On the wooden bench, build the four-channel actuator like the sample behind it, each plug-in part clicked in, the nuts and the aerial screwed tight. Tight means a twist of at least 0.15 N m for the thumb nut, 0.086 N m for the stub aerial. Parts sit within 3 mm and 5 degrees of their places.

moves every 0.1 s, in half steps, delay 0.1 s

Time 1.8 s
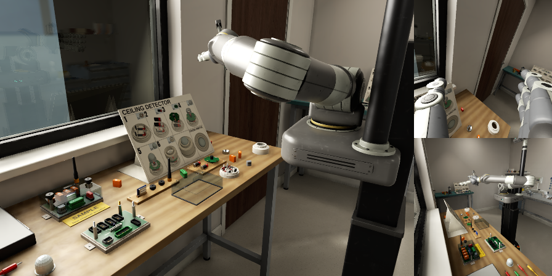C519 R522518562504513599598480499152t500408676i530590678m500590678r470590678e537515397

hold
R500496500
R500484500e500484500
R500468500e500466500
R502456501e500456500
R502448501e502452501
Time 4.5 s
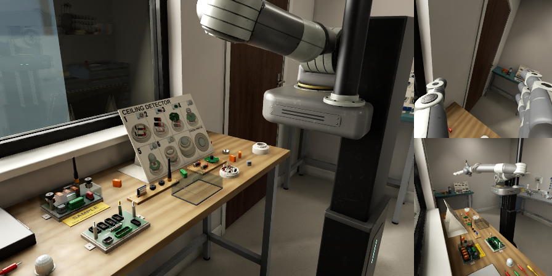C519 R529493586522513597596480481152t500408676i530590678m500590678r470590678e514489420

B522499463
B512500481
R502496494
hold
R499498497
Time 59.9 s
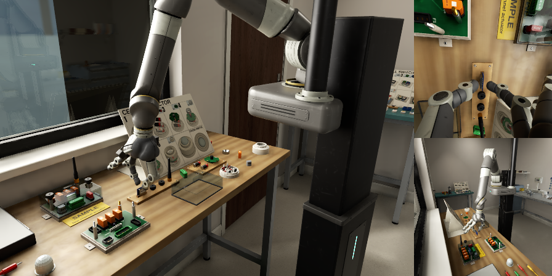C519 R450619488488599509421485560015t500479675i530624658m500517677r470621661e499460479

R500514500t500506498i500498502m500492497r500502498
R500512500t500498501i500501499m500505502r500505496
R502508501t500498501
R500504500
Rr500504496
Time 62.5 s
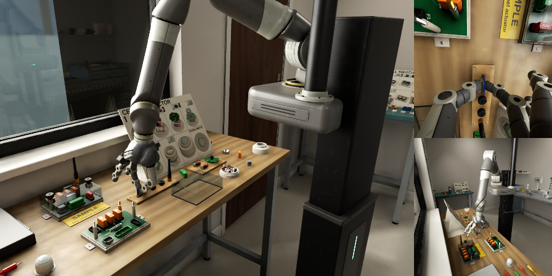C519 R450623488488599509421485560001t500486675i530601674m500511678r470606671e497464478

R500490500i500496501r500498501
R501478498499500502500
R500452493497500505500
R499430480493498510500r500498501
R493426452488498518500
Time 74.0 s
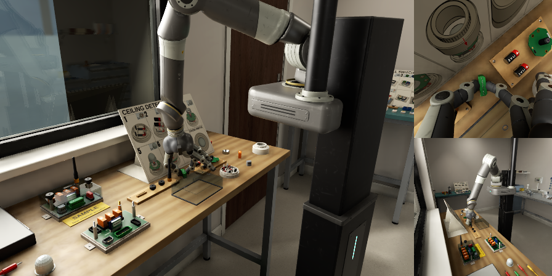C519 R483628533511596525597484516009t500482675i530612667m500515677r470612667e493472477

R501472498499492502500t500509497i500493504m500486495r500492505
R507444490494478506500t500508497i500493504m500489496r500492505e533430519
R513420480489462509500t500509497i500494503m500487495r500494503e554396546
R522416464483450511500t500511495i500495502m500484493r500497501e571382574
R527426446479442510500t500513494i500496502m500481491r500499500e581392595
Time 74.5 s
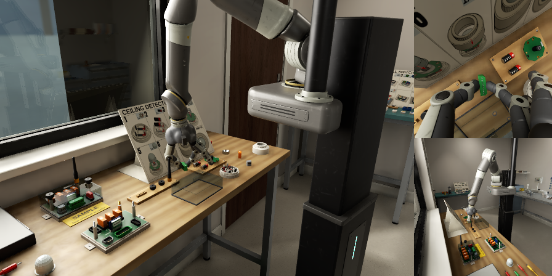C519 R484617530503597522594489533010t500482675i530601674m500515677r470600674e500458482

R526446428478436504500t500516493i500496502m500477489r500497501e574418583
R525466416481430497500t500517493i500496502m500475488r500496502e553450554
R520484410487424491500i500497501r500496502e527476513
R515496409491420489500m500475488e507492476
R507500411495416489500e497498457
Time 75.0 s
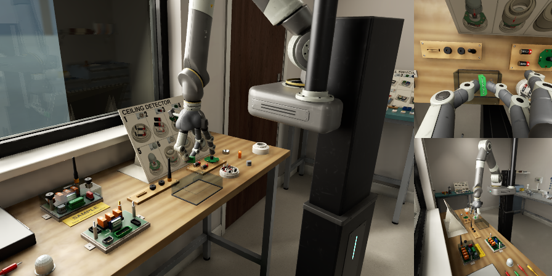C519 R490604510494600504556500583009t500482675i530595676m500515677r470596676e516439497

R496500413499414497500r500499500
R482500416501416506500
R471502418501418513500
R460502420501422517500
R454502418498426521500
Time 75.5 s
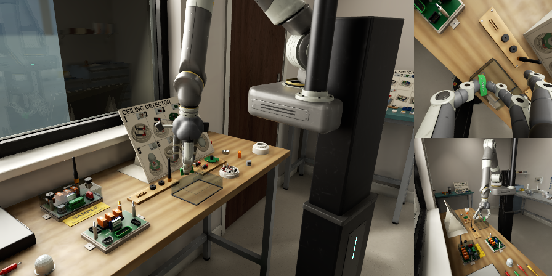C519 R488604486493600500478498598009t500482675i530595676m500515677r470594676e516439485

R449512415496428521500
R446526416497432519500
R448552427497436515500
R456580439499440509500
R470586463499454504500
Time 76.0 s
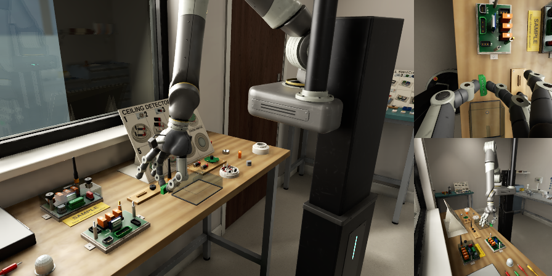C519 R475608465480597490426491566009t500482675i530595676m500515677r470594676e508447482

R486574486501472503500
R497550498501488503500
R502528501
R502512501499500502500m500476489
R501506503t500511496i500499501m500484494r500499500
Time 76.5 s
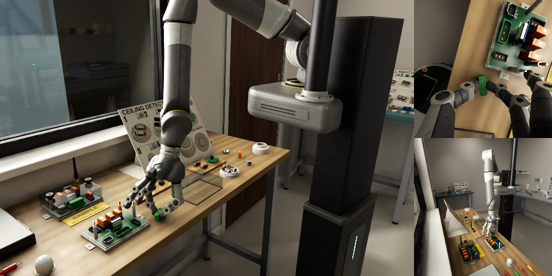C519 R470627458481597484409488540009t500482675i530595676m500515677r470594676e497463481

R501504503t500507498m500490497
R500506500i500499500
R500506500t500507497r500501500
Rm500489496
R500506500t500510496i500501500m500486494
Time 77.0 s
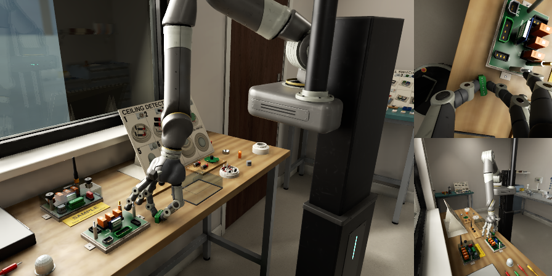C519 R470628458480597484409488540010t500482675i530593676m500516678r470595676e496464482

Rt500511495i500501500m500483492
Rt500513494m500480491
Rt500515494m500477490
Rt500514494m500478490
R499502502500502500500t500506498m500490497
R499500502t500499500m500501500
R500500500500502500500t500498500m500502500
Rt500497500m500503500
Rt500496500m500503500
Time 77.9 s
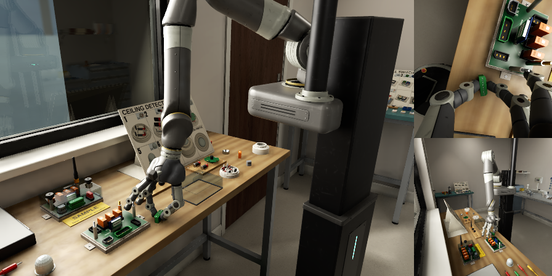C519 R470628458480597484410488541013t500481675i530594676m500517677r470594676e496464481

Rm500503500
R500494500t500496500
R502486501500498500500m500501500
R500476500502492501500i500511494m500501500r500511494
R500470500503484502500t500497501i500517491m500503500r500519489
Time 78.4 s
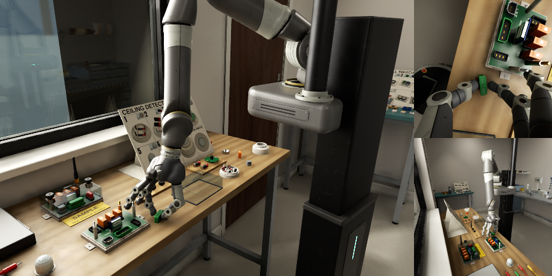C519 R470627458480597484410488541020t500477675i530594676m500521677r470594676e497463482

R500472500511462502500t500489501i500517490m500512500r500523486
R500478500517436504500t500485501i500516489m500515500r500519488
R498482499519420503500i500508494m500513501r500512491
R498484499519416501500i500512491r500507494
R498484499518418498500t500496500i500508494
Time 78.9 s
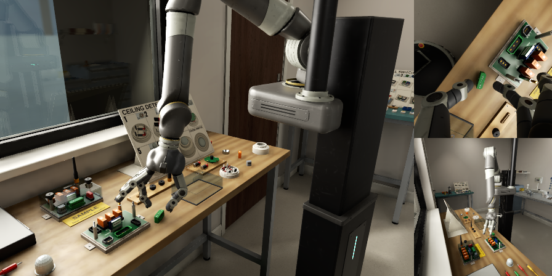C519 R470620458484598486402483496046t500465676i530616664m500534678r470620661e501457479

R497484501518418498500i500506495m500501500r500503498
R498486499516418498500
R498486499512418496500e494504552
R497488501511418495500e490510561
R499492502511418495500
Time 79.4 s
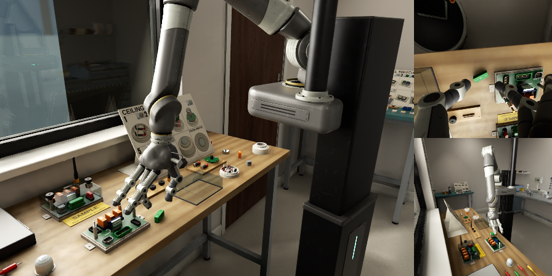C519 R470616457494600493436491424052t500461676i530624657m500537678r470625657e501455486

R498502499507430497500
R499516497504448498500
R500520500501472498500
R500516500
R500510500500498500500
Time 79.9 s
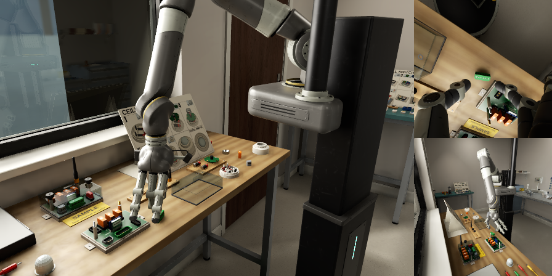C519 R469618458500600497486497401052t500461676i530624657m500537678r470625657e498460494

hold
hold
R500514500500514500500
R500530500500526500500
R501534498500522500500
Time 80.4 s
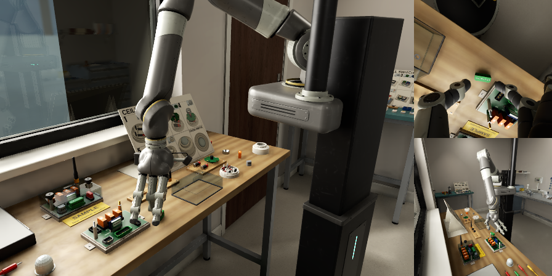C519 R469620458500600497483497401052t500461676i530624657m500537678r470625657e497462492

R501528498499512502500
R502522501
R502516501500502500500t500504500m500495500
R500508500t500505500
R500504500m500495500
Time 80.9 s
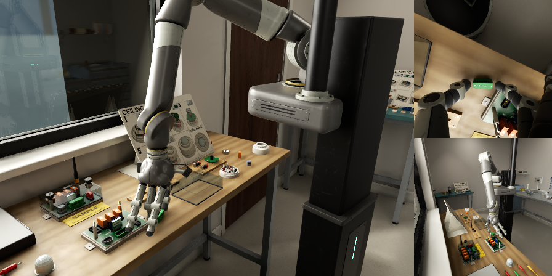C519 R470628457499600497472497404051t500462676i530624657m500536678r470625657e494467488

Rt500505500m500495500
Rt500505500m500495500
R500500500t500500501m500499500
Rt500510497i500497503m500483495r500498502
Rt500522492i500493506m500466486r500494505
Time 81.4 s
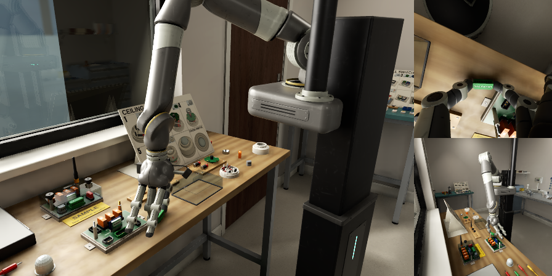C519 R469628457499600497472497404041t500466676i530624657m500531679r470625657e494467487

Rt500531487i500493506m500455478r500493506
Rt500529488i500492506m500457479r500492506
Rt500530489i500492506m500456479r500492506
Ri500492506r500492506
Ri500492505r500492505
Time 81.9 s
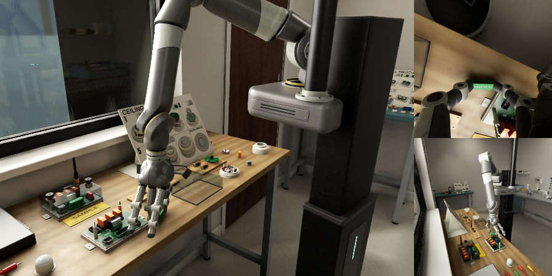C519 R469628457499600497472497404037t500469675i530614666m500529678r470614665e494467487

R500498500i500492505r500492505
R500486500i500492505r500492505
R498470499500502500500i500492505r500492505
R489438491500512500500i500493504r500492504
R477412477500520500500
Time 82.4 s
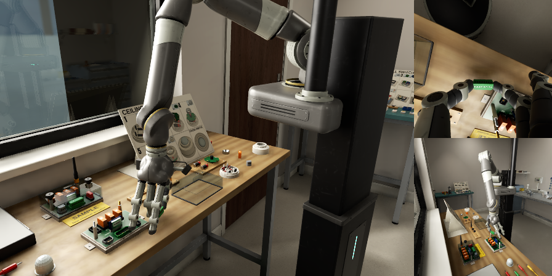C519 R469624457499600497470497405037t500469675i530602673m500529678r470603673e495465488

R453422452500528500500
R432452428500534500500i500498501r500496502
R420490415500534500500
R421520416500530500500
R447542446500520500500
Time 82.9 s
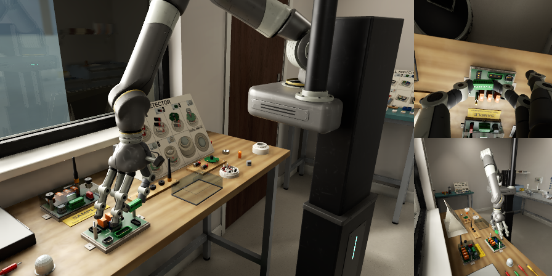C519 R453611440498600497445497417037t500469675i530598675m500529678r470596676e498461485

R475550476499510502500
R493540496
R500524500499500502500
R500510500
hold
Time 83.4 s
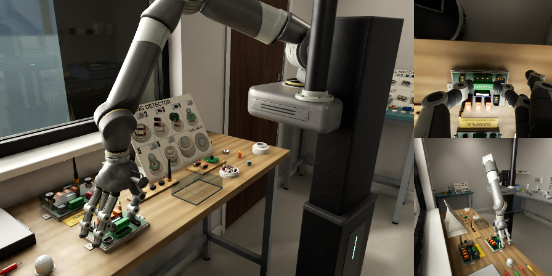C519 R448620435498600497439497421037t500469675i530598675m500529678r470595677e493472478

hold
R502500501
hold
hold
R502508501
R503514499
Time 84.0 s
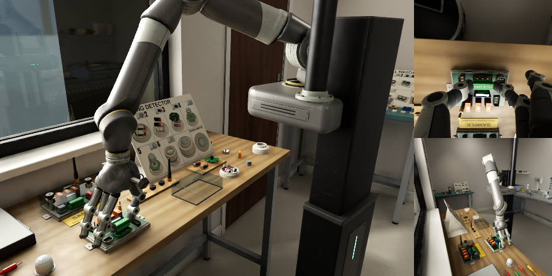C519 R448620435498600497439496421037t500469675i530598675m500529678r470595677e493472478

R503516499
R500512500
R499514502
R499518502
R500520500
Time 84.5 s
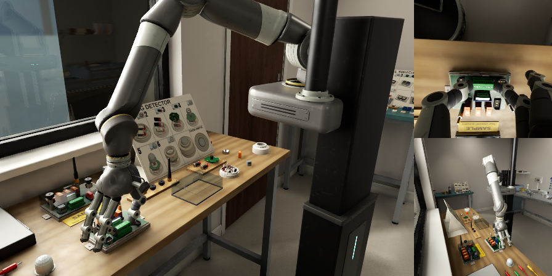C519 R448623435497600497439496421037t500469675i530598675m500529677r470595677e492475477

R502524501
R500524500498498499500
R502526501
hold
R500524500
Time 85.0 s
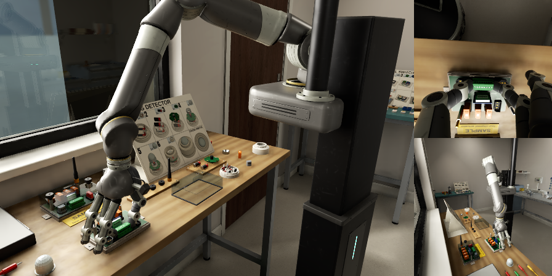C519 R448625435498600497439496421037t500469675i530598675m500529677r470595677e491476477

R500518500
R502510501500500500500
R500504500
R500500500
hold
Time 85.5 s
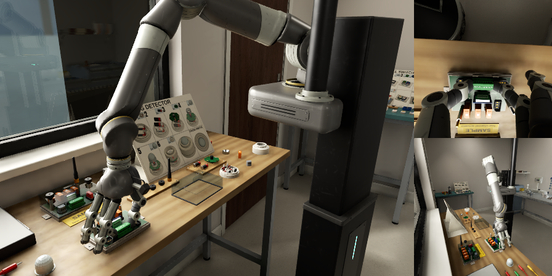C519 R448624435498600497439496421037t500469675i530598675m500529677r470595677e491475477

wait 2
Rt500515495m500476492
R502500501500502500500t500501500m500499500
Rt500498500m500501500
Rt500497500m500502500
Rt500496500m500503500
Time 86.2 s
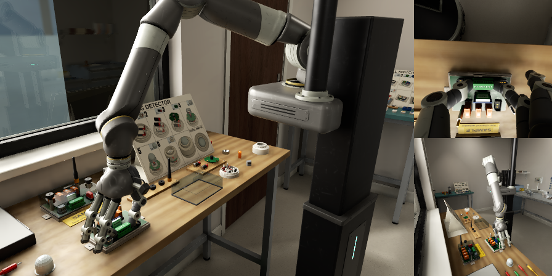C519 R448624435498600497439496421040t500467675i530598675m500531678r470595677e492475477

R500500500m500503500
R500492500m500503500
R501480503500498500500t500502500m500501500
R504458508499502502500t500502500i500508496m500499500r500509496
R513442521498510503500t500501500i500515491r500517491
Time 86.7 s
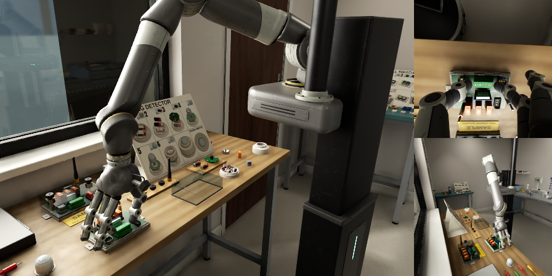C519 R448622435498600497439496421046t500464675i530598675m500534678r470595677e492474478

R534442549495520511500i500520487m500499500r500518489
R553452576492528519500i500517488r500514491
R558466582492532519500t500499501i500512491r500512491
R555478576493532517500i500507494r500511491
R552486573494532516500i500504496
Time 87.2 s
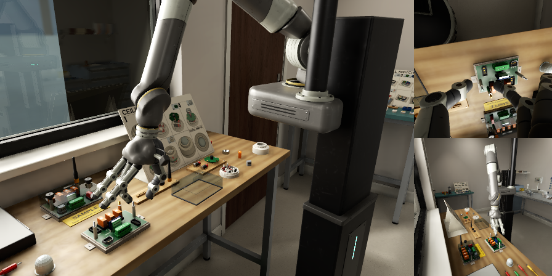C519 R459608452482598493424482438045t500465676i530621660m500533678r470618663e504452479

R555486583495538511500
R562486597494546506500i500504496
R565490604495550497500i500503497r500505496
R563492600496552488500
R556496588497550483500r500505496
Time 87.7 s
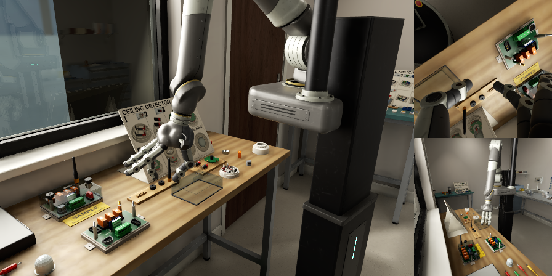C519 R475605477475597497406475475045t500464676i530620661m500533678r470621660e514442471

R552496581496546481500i500503497
R554498584496548481500i500503497
R555498590497552483500i500503497
R556500588495552482500i500506494r500502498
R552500581496548481500
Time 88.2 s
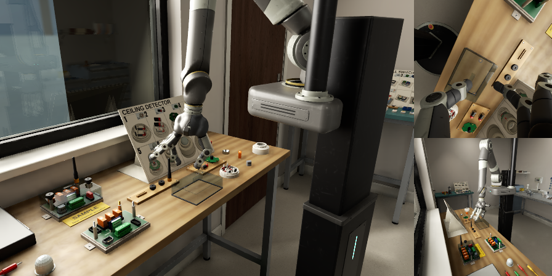C519 R491604501491600501403491523045t500464676i530617663m500533678r470623659e516438495

R550500584496550485500
R557500591497554493500
R565500597500558500500
R567502598501558506500
R567502598500556507500
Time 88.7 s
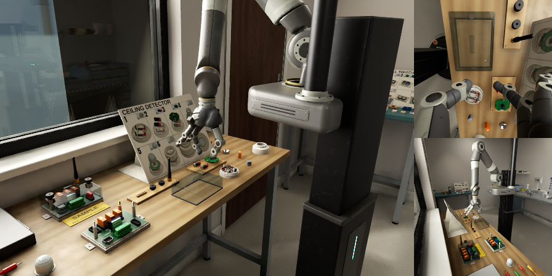C519 R507604526498600500427499568045t500464676i530619662m500533678r470623659e524438519

R564504598501554510500
R564506596501550513500
R563506593501548513500e566508573
R561506592500544514500e571510567
R561510592500542514500e575514567
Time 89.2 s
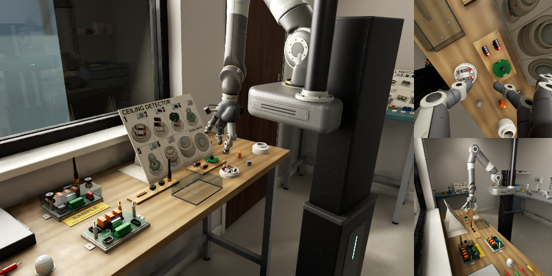C519 R524605552488599503469493595045t500464676i530619662m500533678r470623659e540438541

R563514593500540514500e581520566
R564520596498538513500e586526565
R563526593496534509500e589534562
R551536575496528507500e564542555
R536546551498520503500
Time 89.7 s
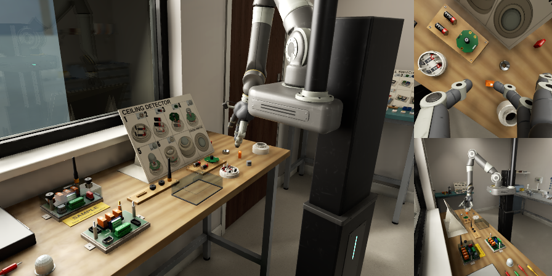C519 R541611578478597506504494600045t500465676i530619662m500533678r470623659e564445559

R515538524
R502522508
R499508502501500498500
R500502500
R500500500500500500500
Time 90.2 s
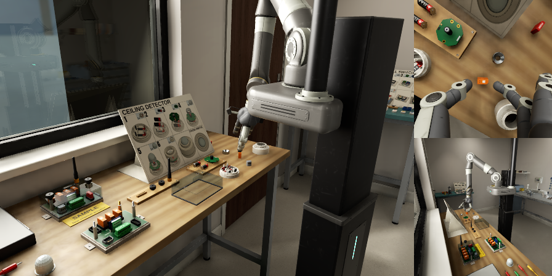C519 R544618582478597507511496599045t500465676i530619662m500533678r470623659e567453567

hold
hold
R500514500500502500500t500504500m500498501r500502498
R497528501500504500500t500505499i500505495m500495499r500501499
R497534501t500515496i500503498m500478494r500499501
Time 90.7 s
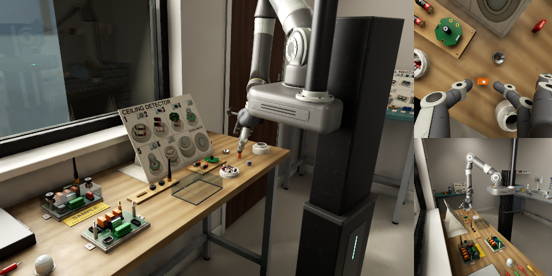C519 R544620582478597507511496599044t500465676i530619662m500533678r470623659e565454567

R497530501500502500500t500505499i500506495m500493499r500502498
R502522501t500499501i500505496m500503502r500503497
R500514500t500496502i500504496m500507504
R500512500t500503500i500500499m500496500r500502498
R500506500t500505499i500498501m500491498r500500499
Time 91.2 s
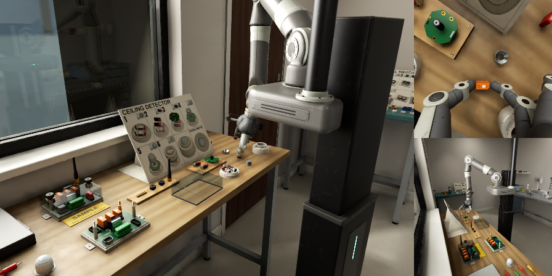C519 R544627583478597507513496599033t500470676i530623658m500527678r470621660e560461570

Rt500503500i500501499m500497500r500504497
Rt500504499i500501499m500494498r500504496
Rt500517494i500497503m500474489r500502498
Rt500529487i500493505m500457476r500497502
Rt500533484i500492506m500453472r500494505
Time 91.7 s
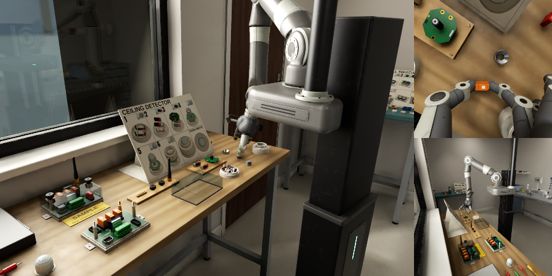C519 R544627583478597507513496599023t500474675i530622659m500520677r470619662e560461571

Rt500534484i500492506r500494504
Ri500492505r500496503
Ri500492505r500496503
Rt500532485i500492505m500453472r500494504
Ri500494504r500497502
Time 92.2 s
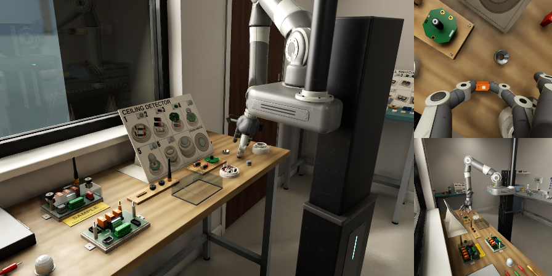C519 R544627583478597507513496599022t500475675i530609668m500520676r470610669e560461571

R500498500i500494504
R500488500i500494504r500499500
R498472496i500493504
R486444481501496498500i500493504r500498501
R471420464502490497500i500493503r500495503
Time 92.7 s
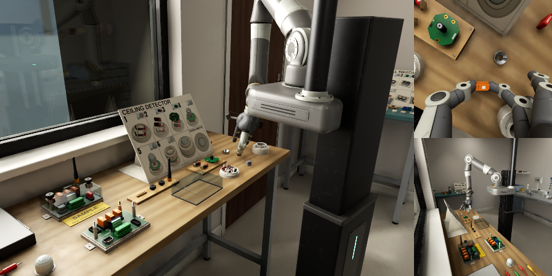C519 R543623582478597507513496599022t500475675i530600673m500520676r470606671e561459569

R451420441502488494500
R437436422499486490500
R426454412497484486500
R423464407496484485500
R424472406494482484500
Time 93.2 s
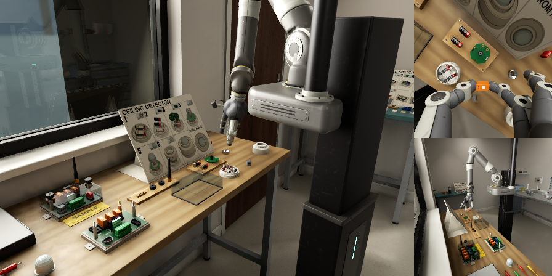C519 R528605563486599505500495600022t500475675i530594676m500520676r470601674e551440550

R424478406496482485500
R421484406496480488500e454492450
R422488404497478491500e457498457
R424490406499478494500e454500450
R424492406501480498500e453502444
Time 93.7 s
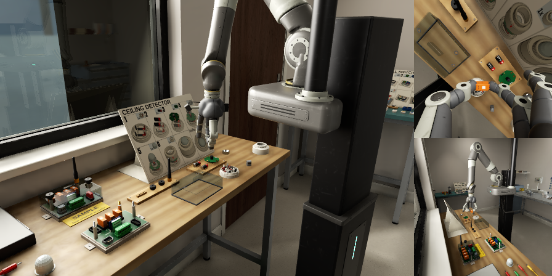C519 R507600537497600501481498598022t500475675i530594676m500520676r470601674e536436533

R423496403501478503500
R427498408499478504500
R448498434502484508500
R472500462501492513500
R483500474502494516500
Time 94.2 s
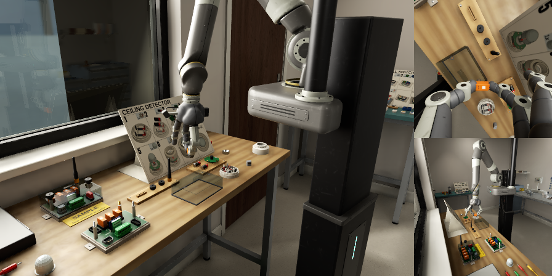C519 R490599515495600502465496594022t500475675i530594676m500520676r470601674e525436516

R484498477503494514500
R475498469503492514500
R465500455502490516500
R460500444502488516500
R450500435501484517500e486510421
